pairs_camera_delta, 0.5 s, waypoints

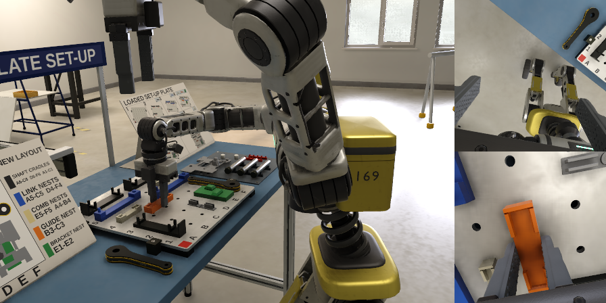R -191 139 1156, 4 95 31, 89 11 -45, 26. L -139 -113 646, 4 95 31, 6 -32 95, 110. Base. Camera 1403, -4 -95 -31

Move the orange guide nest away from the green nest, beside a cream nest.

R: position x=+1 y=+16 z=+6 grip=-9 | L: position x=+0 y=+0 z=+0
